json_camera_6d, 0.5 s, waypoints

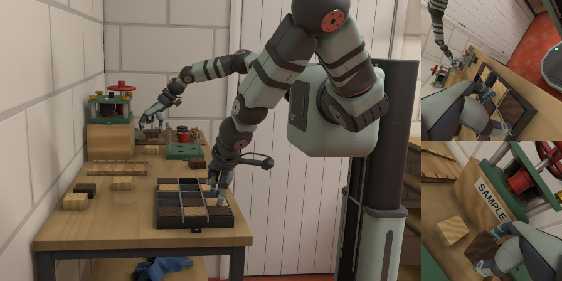R -235 -39 1651, -4 97 22, -98 1 -21, 47, tips 13 8 104, 20 68 105, 6 68 105, -8 34 48. L 16 133 976, -21 96 19, 10 22 -97, 54, tips 13 -5 104, 20 -72 105, 5 -72 105, -9 -36 47. Base. Camera 404, 3 -98 -22
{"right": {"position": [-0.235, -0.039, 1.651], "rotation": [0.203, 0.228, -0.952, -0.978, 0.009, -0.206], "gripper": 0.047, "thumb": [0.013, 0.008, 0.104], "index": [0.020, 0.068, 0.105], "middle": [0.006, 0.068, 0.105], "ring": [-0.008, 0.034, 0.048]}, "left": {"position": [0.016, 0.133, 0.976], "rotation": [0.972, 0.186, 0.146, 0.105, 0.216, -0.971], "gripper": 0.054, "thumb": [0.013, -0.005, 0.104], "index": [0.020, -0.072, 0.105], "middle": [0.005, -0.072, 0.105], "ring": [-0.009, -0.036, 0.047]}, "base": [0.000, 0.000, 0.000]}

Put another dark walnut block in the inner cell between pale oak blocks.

{"right": {"position": [-0.212, -0.018, 1.530], "rotation": [0.451, 0.195, -0.871, -0.892, 0.083, -0.444], "gripper": 0.032, "thumb": [0.014, 0.023, 0.103], "index": [0.020, 0.062, 0.105], "middle": [0.005, 0.060, 0.103], "ring": [-0.009, 0.035, 0.047]}, "left": {"position": [-0.061, 0.118, 1.005], "rotation": [0.916, 0.072, 0.394, 0.366, 0.252, -0.896], "gripper": 0.070, "thumb": [0.013, 0.002, 0.104], "index": [0.020, -0.081, 0.105], "middle": [0.005, -0.080, 0.105], "ring": [-0.008, -0.034, 0.054]}, "base": [0.000, 0.000, 0.000]}
